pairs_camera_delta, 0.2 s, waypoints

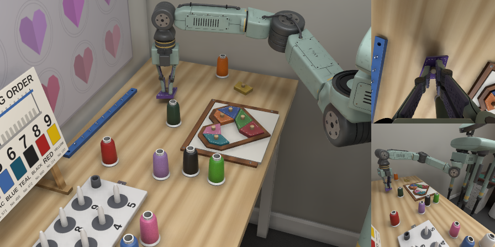R -61 -122 1507, 1 81 58, 100 1 -4, 10. Base. Camera 829, -2 -82 -58

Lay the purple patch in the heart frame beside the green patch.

position x=+34 y=+4 z=-36 rotation rx=-0.5 ry=-3.1 rz=-2.5 grip=-10 | base forward=+0 left=+0 turn_left=+0.0
